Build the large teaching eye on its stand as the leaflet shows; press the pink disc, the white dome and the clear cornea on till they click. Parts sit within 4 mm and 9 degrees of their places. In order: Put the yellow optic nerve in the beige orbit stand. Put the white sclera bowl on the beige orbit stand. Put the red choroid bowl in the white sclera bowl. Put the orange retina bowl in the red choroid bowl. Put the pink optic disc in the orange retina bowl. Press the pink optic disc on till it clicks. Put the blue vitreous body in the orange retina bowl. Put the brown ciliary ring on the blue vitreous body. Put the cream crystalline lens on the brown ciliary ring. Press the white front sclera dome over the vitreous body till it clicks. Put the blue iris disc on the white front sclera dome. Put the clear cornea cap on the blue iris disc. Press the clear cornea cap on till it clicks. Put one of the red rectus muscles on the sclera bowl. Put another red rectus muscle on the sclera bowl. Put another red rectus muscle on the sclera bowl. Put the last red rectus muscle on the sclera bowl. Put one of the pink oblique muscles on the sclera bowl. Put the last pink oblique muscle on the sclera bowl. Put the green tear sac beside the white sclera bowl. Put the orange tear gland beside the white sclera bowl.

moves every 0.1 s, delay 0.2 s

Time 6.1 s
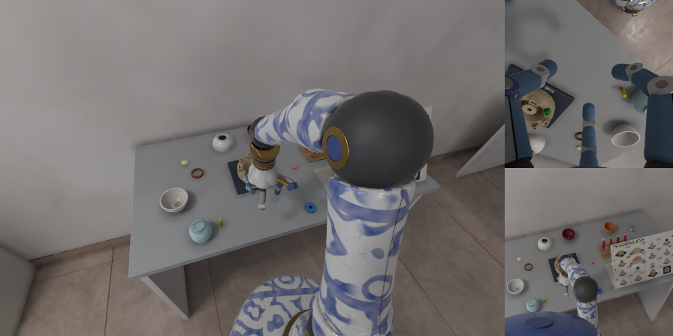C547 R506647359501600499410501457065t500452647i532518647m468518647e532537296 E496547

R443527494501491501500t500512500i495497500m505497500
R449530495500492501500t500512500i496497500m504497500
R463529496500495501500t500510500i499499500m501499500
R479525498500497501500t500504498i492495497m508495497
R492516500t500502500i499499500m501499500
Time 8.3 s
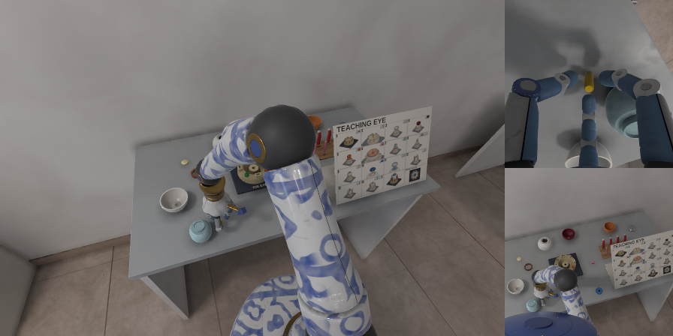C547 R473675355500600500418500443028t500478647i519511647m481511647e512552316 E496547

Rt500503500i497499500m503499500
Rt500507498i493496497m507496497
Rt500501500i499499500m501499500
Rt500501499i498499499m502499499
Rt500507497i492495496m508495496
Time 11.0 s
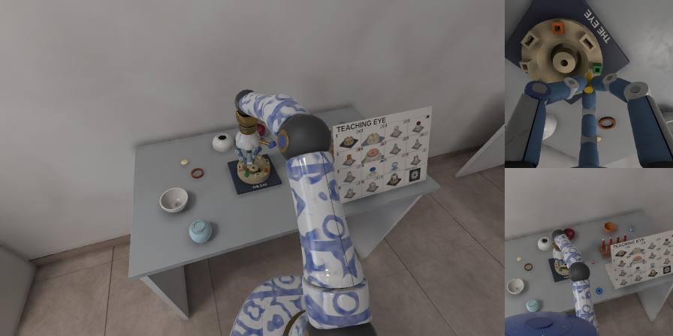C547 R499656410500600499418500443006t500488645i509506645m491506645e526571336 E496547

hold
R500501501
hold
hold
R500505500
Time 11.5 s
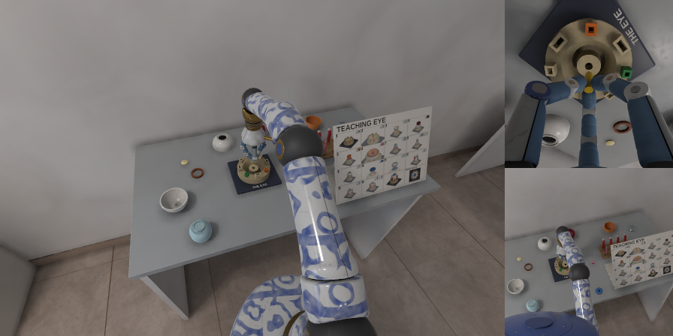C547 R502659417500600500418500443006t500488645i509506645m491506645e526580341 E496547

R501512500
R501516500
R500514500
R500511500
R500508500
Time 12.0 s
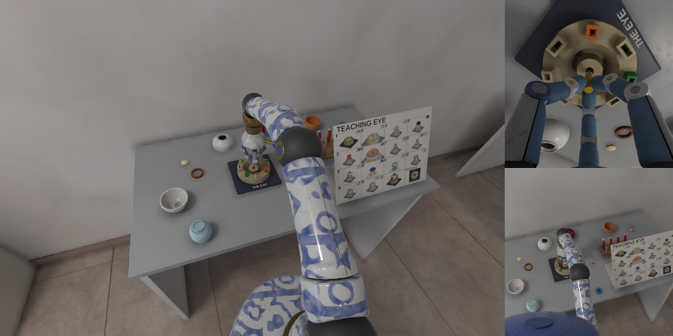C547 R503664417500600500418500443006t500488645i509506645m491506645e526581341 E496547

R500505500
hold
hold
R500500500
R500501499501500500500
R500502498503500500500
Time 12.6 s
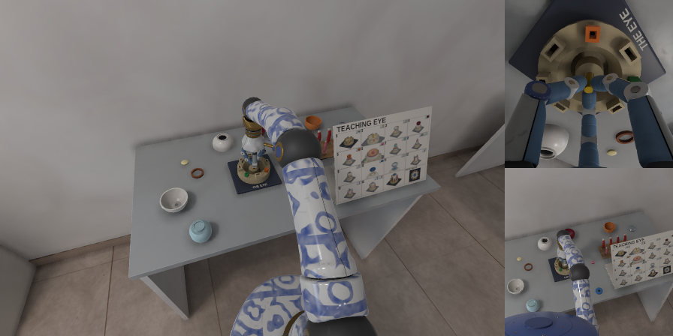C547 R503667417500600500418500443006t500488645i509506645m491506645e526583342 E496547

R500504498
R500506499
R500508500
R500507500
R500504500
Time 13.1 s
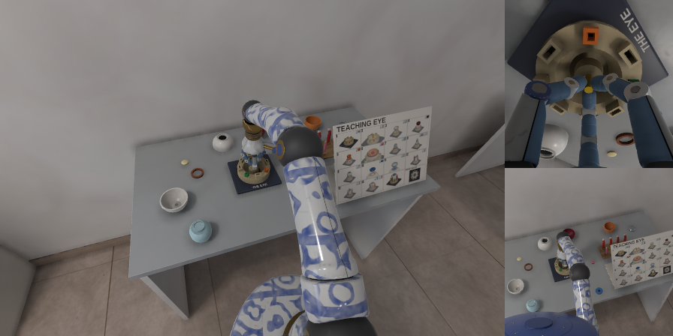C547 R502669417500600503418502443006t500488645i509506645m491506645e526581341 E496547

hold
hold
hold
Rt500507497i492495495m508495495
R500498500t500499500i499500500m501500500
R500493500i501500500m499500500
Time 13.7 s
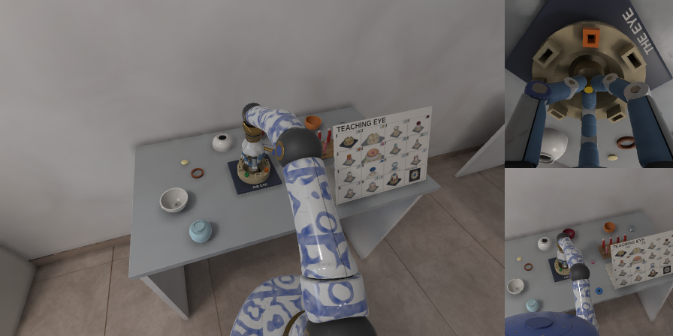C547 R502671417500600503418502443006t500488645i509506645m491506645e526582342 E496547

R500488500t500499500i501501500m499501500
R501480500t500498499i502501499m498501499
R498474499t500498500
R486473492t500490500i509505500m491505500
R471477484t500485501i514508502m487508502
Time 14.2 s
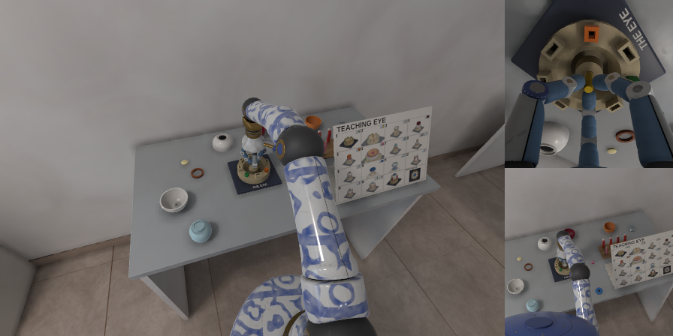C547 R503665417500600503418502443012t500486645i512507645m488507645e526580341 E496547

R458486477t500481501i517510502m483510502
R451495473499500499500t500481501i518510502m482510502e474488487
R447499470t500481500i518510500m482510500e471491487
R446500470499500500500t500482500i518510500m482510500e473494487
R447500470t500482500i517510500m483510500
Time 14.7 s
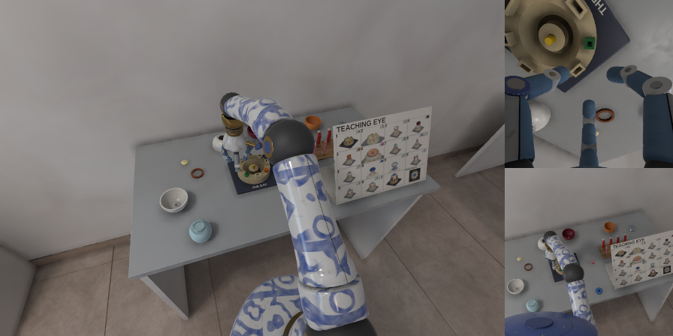C547 R484657407501600502418502443056t500463647i531518647m470518647e519572335 E496547

R447500470t500483500i516509500m484509500
R446500470
R446501470499500500500
R447502471
R448504471
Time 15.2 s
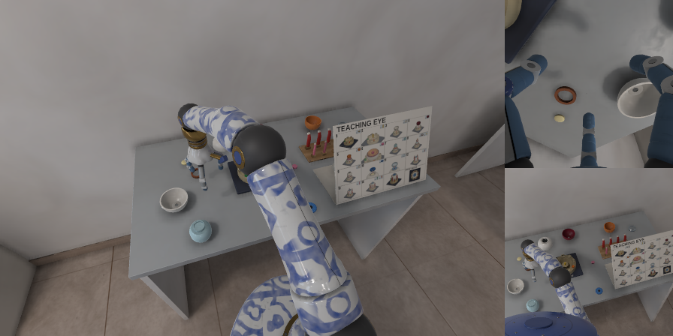C547 R456657391501600502418502443106t500438647i553530647m447530647e505570329 E496547

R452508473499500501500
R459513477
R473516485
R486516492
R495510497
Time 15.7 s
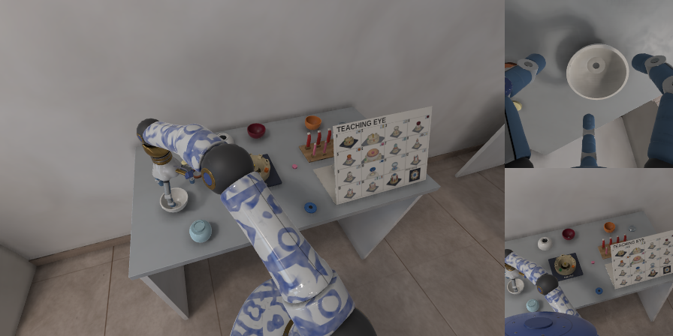C547 R432662377501600500418500443109t500437647i554531647m446531647e490577325 E496547

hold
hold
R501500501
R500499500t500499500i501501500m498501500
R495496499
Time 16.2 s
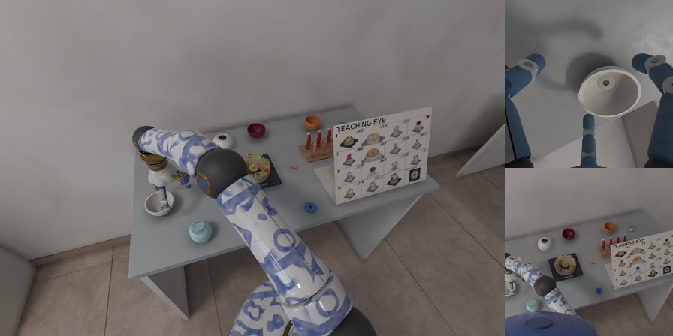C547 R429665376500600500418500443109t500437647i554531647m446531647e488580324 E496547

R488493497t500499500
R479492494
R475494493
R480502494
R489510497
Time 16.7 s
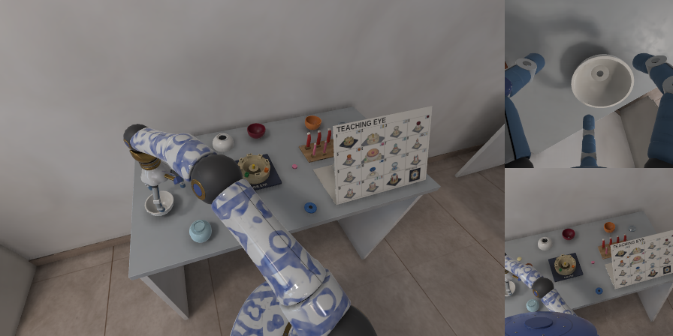C547 R423662374500600500418500443111t500436647i555532647m445532647e485583323 E496547

R497508499
R500503500
hold
hold
R496506499
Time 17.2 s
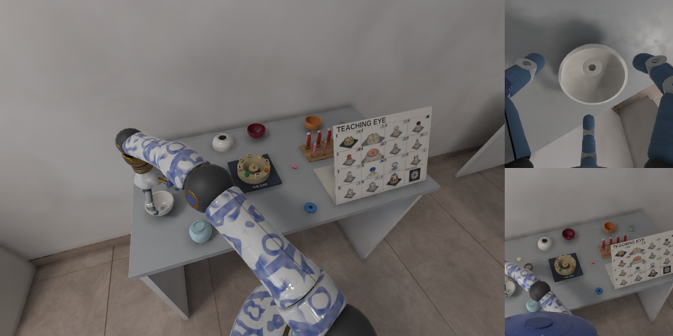C547 R419665373500600500418500443111t500436647i555532647m445532647e481589322 E496547

R493513498500500501500
R493518498
R496517499
R499511500
hold
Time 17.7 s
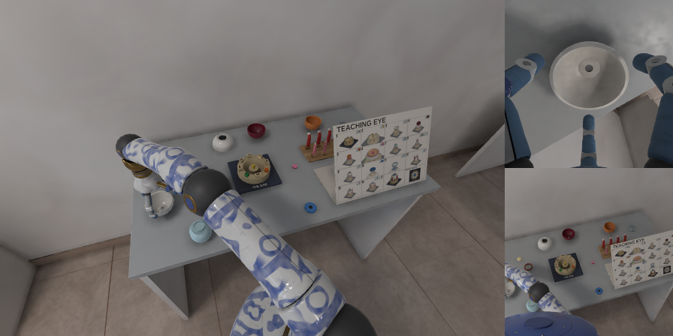C547 R417671373500600500418499443111t500436647i555532647m445532647e480592323 E496547

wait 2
Rt500504500i498499500m502499500
Rt500506500i496498500m504498500
hold
Ri496498500m504498500
Ri496497500m504498500
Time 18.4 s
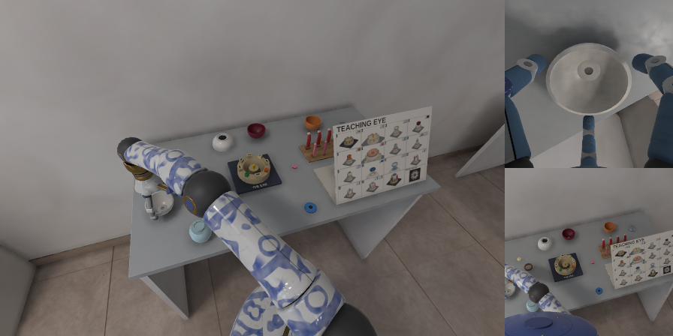C547 R417673373499600500418499443107t500439647i553531647m446531647e479594323 E496547

Rt500501500i496497500m504498500
Rt500502500i496497500m504498500
Rt500503500i496498500m504497500
Rt500499500i501500500m504497500
Rt500502500i497498500m503498500
Rt500509500i488493499m512494499
Rt500517499i478488497m519489497
Rt500519499i476487497m522487497
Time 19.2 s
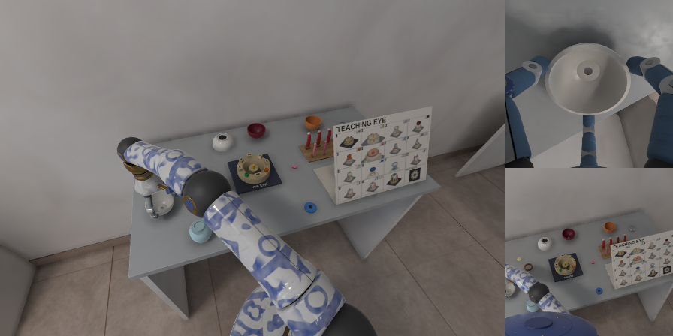C547 R417673373499600500418499443095t500443647i548527647m453527647e479594323 E496547

Ri477487497
R500498500m522488497
R500494500i478486497
R501489500
R507481503
R516475508
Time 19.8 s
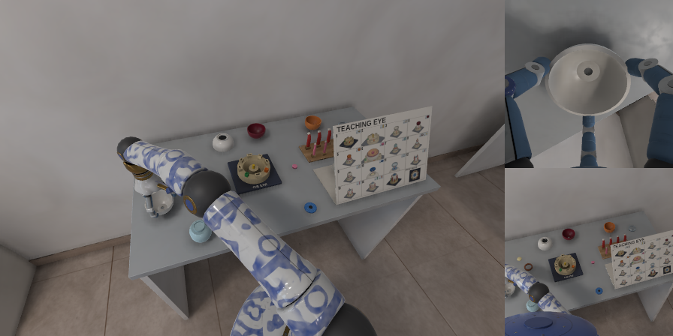C547 R417672373499600500418499443092t500444647i546527646m454526646e479594323 E496547

R528471514
R538470520
R544471522
R546473523
R546476524
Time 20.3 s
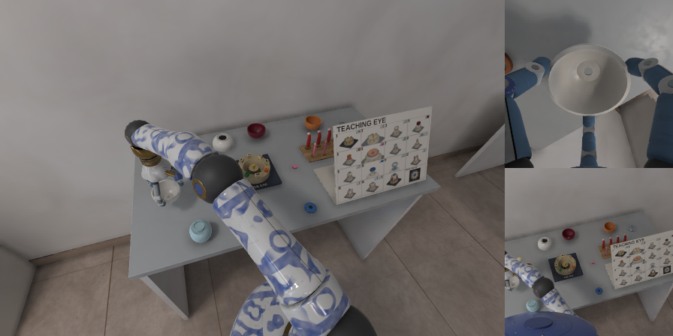C547 R427659378499600500418499443092t500444647i546527647m454526646e487582324 E496547

R547478524
R548482524
R549485525
R550491526
R550495526
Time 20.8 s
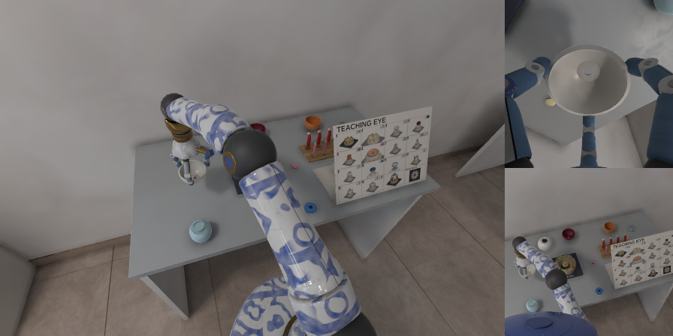C547 R451647391499600500418499443092t500444647i546527647m454526646e502571328 E496547

R550500526
R550504526
R550509526
R549512526
R548515525
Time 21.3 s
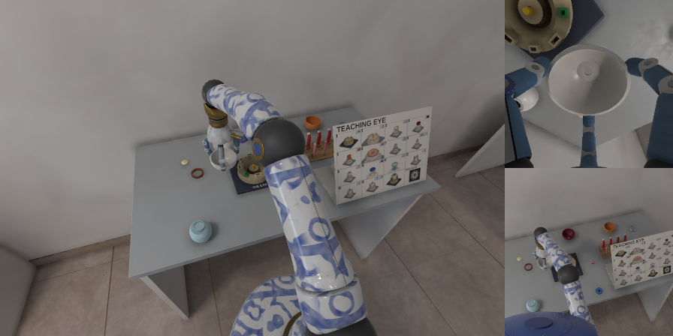C547 R477646404499600500418499443092t500444647i546527647m454526646e515570333 E496547

R544516523
R532517516i478485497
R518517509
R508511504
hold
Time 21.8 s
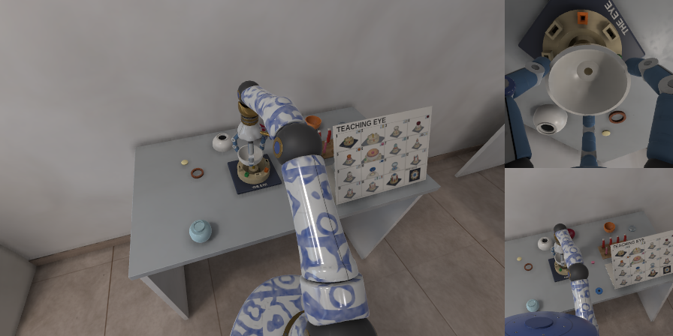C547 R500654416499600500418499443092t500444647i546527647m454526646e525577339 E496547

hold
hold
hold
hold
R500502499
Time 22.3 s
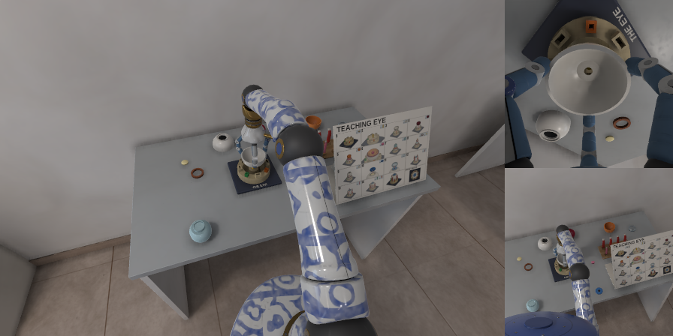C547 R502657417499600500418500443092t500444647i547526647m454527646e526579340 E496547

R500504499
R501505499
R500505500
R500508500
R500511500
R500510500
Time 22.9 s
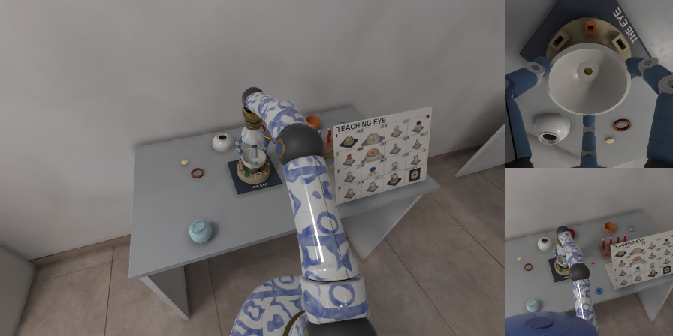C547 R502659417499600500418500443092t500444647i547526647m454527646e526579341 E496547

R500508500
hold
hold
hold
Rt500509499i489493499m511493499
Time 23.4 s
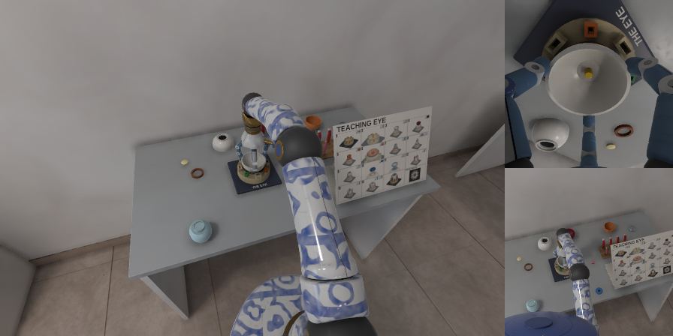C547 R502663417499600500418500443092t500444647i547526647m454527646e526581341 E496547

R500500500t500501500i500500501m500500501
Rt500499500i501500500m499500500
Rt500499500i501501500m499501500
Rt500498500i501501500m499501500
Rt500497500i502501500m498501500
Rt500493500i506504500m492504500
Rt500496500m493504500
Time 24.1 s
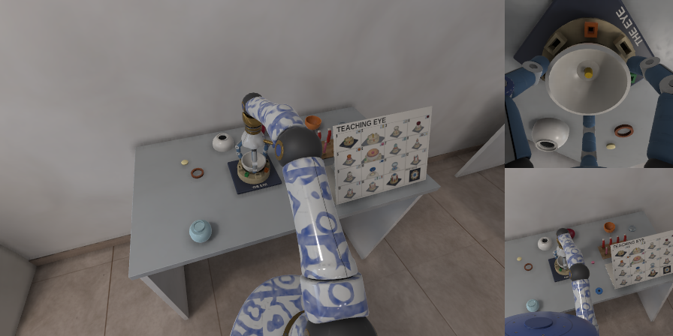C547 R502663417499600500418500443097t500442647i549528647m452528647e526581341 E496547

Rm495503500
hold
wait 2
R500498500
R500495500
R500489499
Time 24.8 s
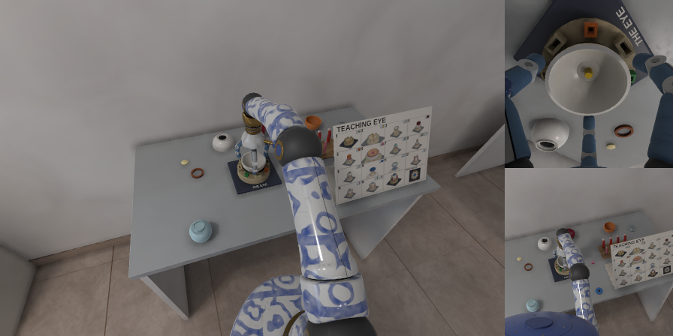C547 R502663417499600500418500443110t500437647i555532647m446532647e526581341 E496547

R500480499
R504478498500501500500
R511483496500503500500
R516493495499504500500
R515501496499504500500
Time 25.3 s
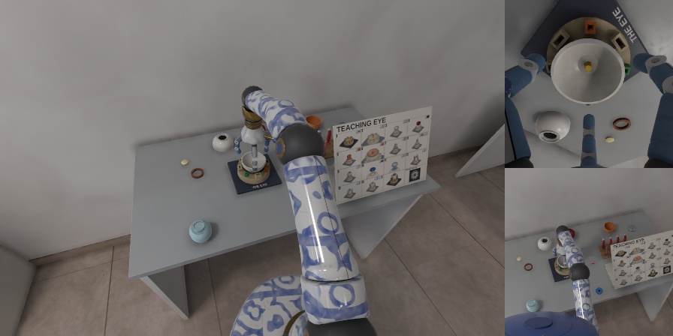C547 R503656417499600501418500443110t500437647i555532647m446532647e526578340 E496547

R509505497
R504503498500501500500
hold
hold
hold
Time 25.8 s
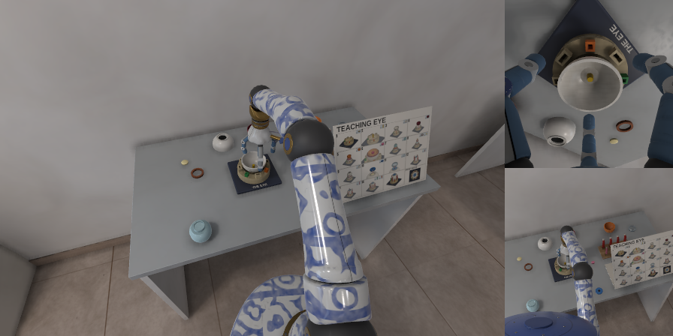C547 R508656415499600500415499448110t500437647i555532647m446532647e529574338 E496547

R500497500
R500491500e497491500
R500483500e497482500
R500478500e498477500
R500479500e500479500
R500485500e500484500
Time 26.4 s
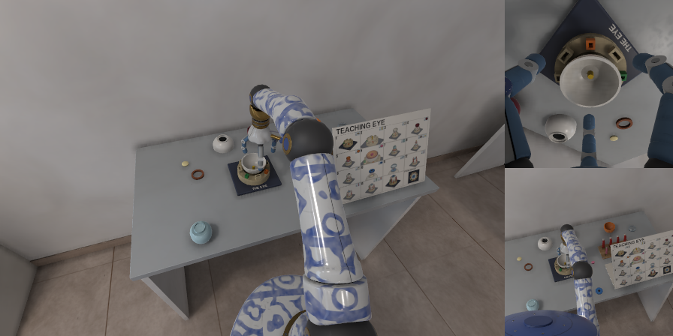C547 R508655415499600500415499448110t500437647i555532647m446532647e529574338 E496547

Re500493500
R500499500
hold
hold
hold
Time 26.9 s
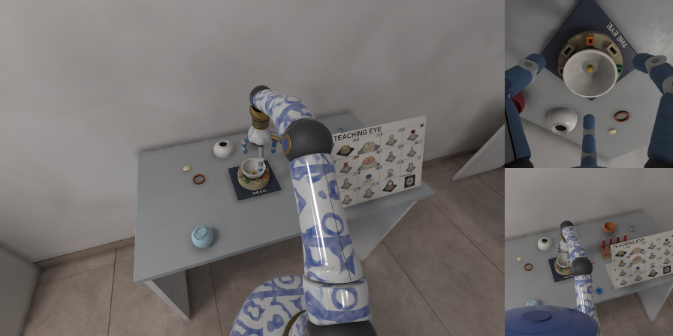C547 R508656415499600500415499448110t500437647i555532647m446532647e529574338 E496547

B502499501
B506498503
B511496505
B516493507
B521491510
B526489512
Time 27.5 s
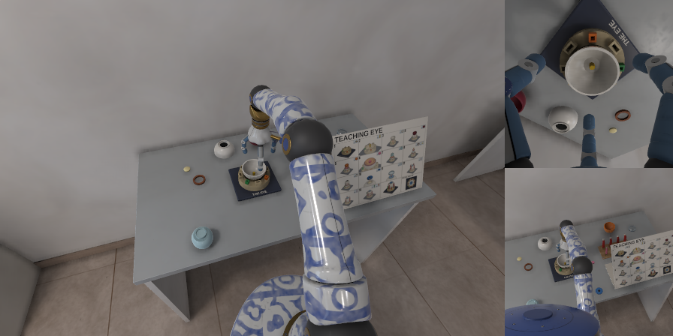C547 R508656415499600500415499448110t500437647i555532647m446532647e529574338 E496547

B530488514
B534486516
B537485518
B540483519
B542483519
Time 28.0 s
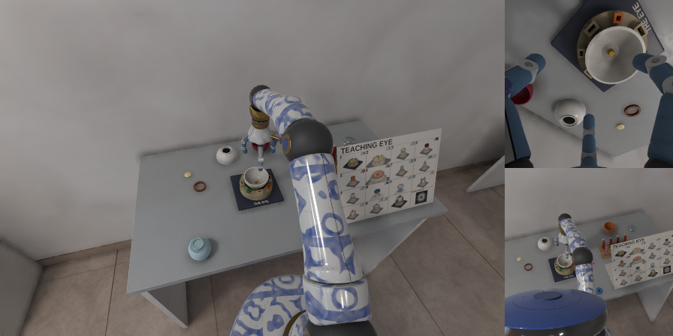C547 R508656415499600500415499448110t500437647i555532647m446532647e529574338 E496547

B543482520
B544482521
B545482521
B544483520
B542483519
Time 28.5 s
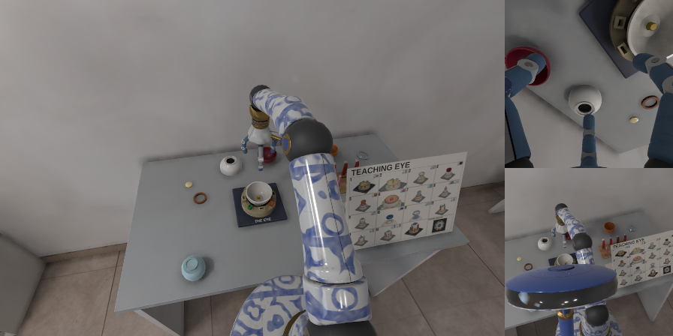C547 R508656415499600500415499448110t500437647i555532647m446532647e529574338 E496547

B540484519
B538485518
B535486516
B531487515
B527489513
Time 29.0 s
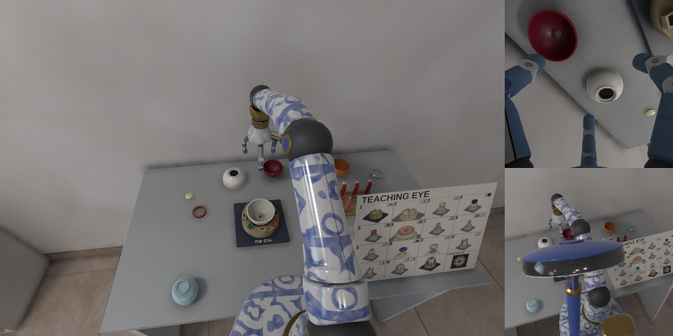C547 R508656415499600500415499448110t500437647i555532647m446532647e528574338 E496547

B522491511
B517493508
B512495505
B507497503
hold
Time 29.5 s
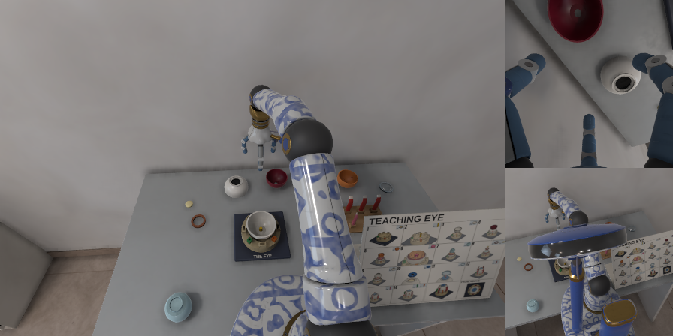C547 R508656415499600500415499448110t500437647i555532647m446532647e529574338 E496547

hold
hold
hold
E499501
E490515
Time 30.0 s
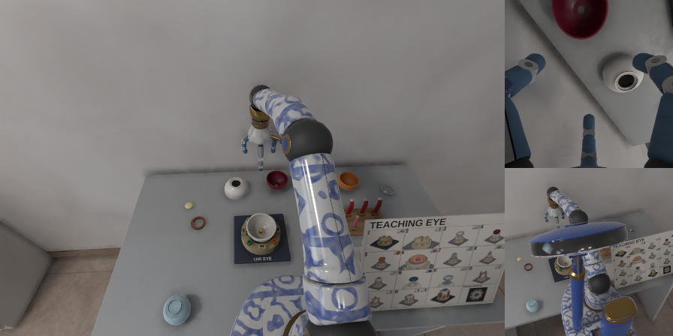C547 R508656415499600500415499448110t500437647i555532647m446532647e529574338 E496547

E474540
E459562
E456567
E467550
hold
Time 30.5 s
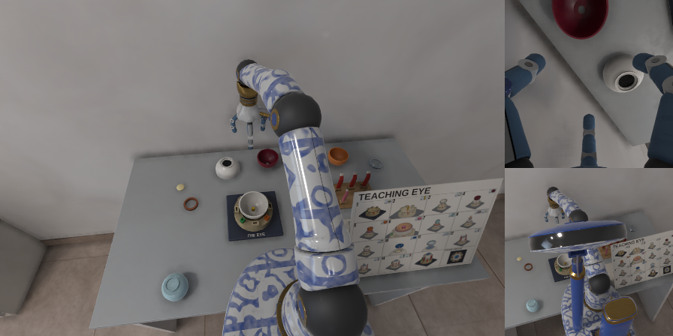C554 R494654417499600500419499441110t500437647i555532647m446532647e520572342 E492554

hold
hold
hold
hold
hold
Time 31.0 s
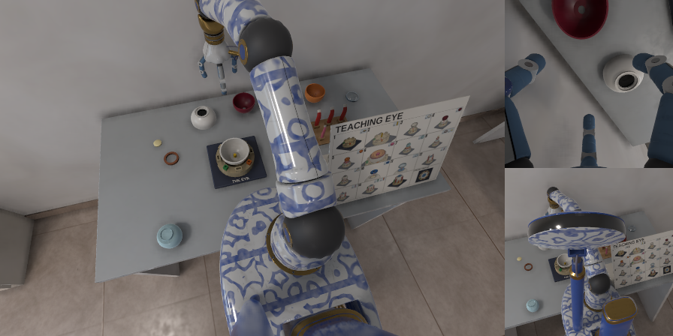C564 R474651418499600500426499433110t500437647i555532647m446532647e508570346 E485564

R507504500500502500500t500504500i499499500m501499500
R515509499500504500500t500505500
R526516498500507500500t500510500i491495500m509495500
R533523498500510500500t500501500i497498500m503498500
R535529499500511500500t500503500i493496500m507496500
R532531499500509499500t500496500i501501500m498501500
R522527499500506499500
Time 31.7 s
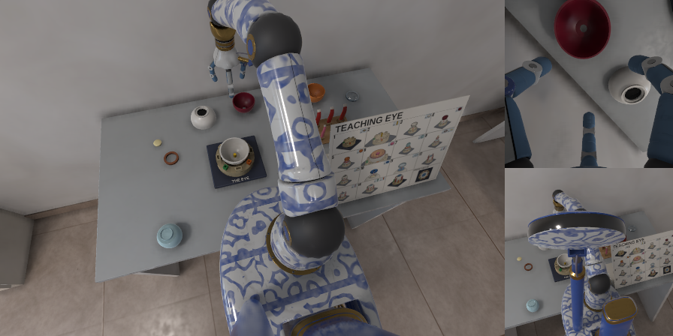C564 R483658417499600500420499440097t500445647i550528647m451529647e513568346 E485564

R511520499500503500500
R504511499t500499500
hold
hold
hold
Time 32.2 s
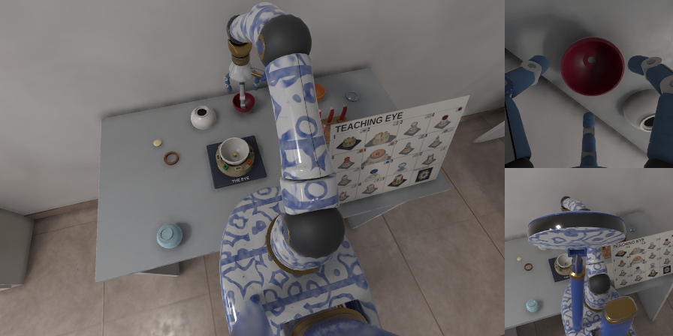C564 R493670417500600499415499448101t500441647i550529647m449529647e517570348 E485564

hold
R500507498
R501514496501500500500
R501518496
R501516497
R500510499
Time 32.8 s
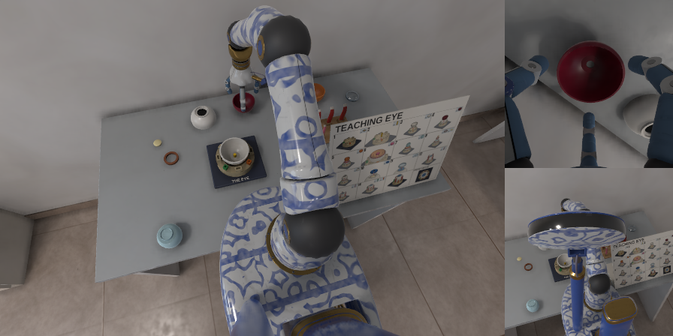C564 R493674415500600500415500448101t500441647i550529647m449529647e516570349 E485564

hold
hold
hold
Rt500506500i496498500m504498500
hold
hold
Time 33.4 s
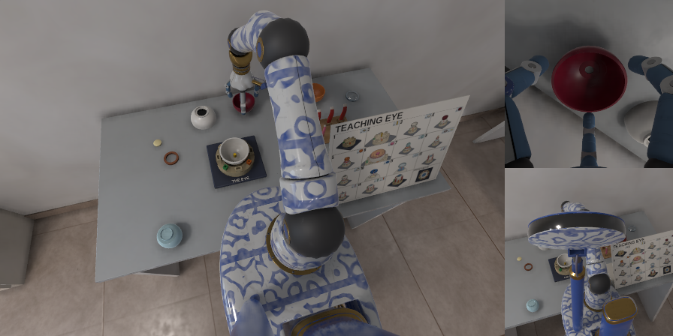C564 R493677415500600500415500448101t500441647i550529647m449529647e516572350 E485564

Ri496498500m504498500
Ri496498500m504498500
Rt500501500i496498500m504498500
Rt500502500i496497500m504497500
Rt500504500i501500500m504497500
Rt500502500i497498500m503498500
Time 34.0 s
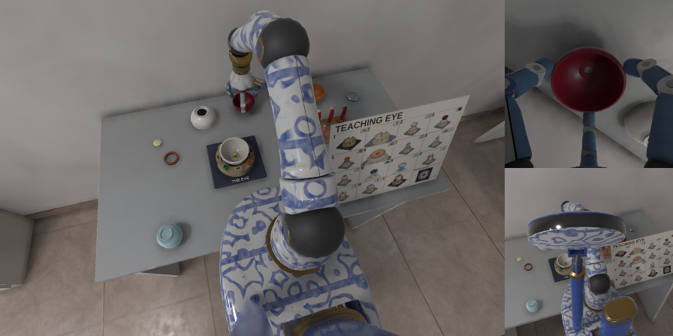C564 R493677415500600500415500448089t500446647i545526647m455526647e516572350 E485564

Rt500509499i488493498m511494498
Rt500515498i479487496m519489496
Rt500518498i477486495m522487495
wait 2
R500497500i479488496
R500493500
R500485497
R500478492
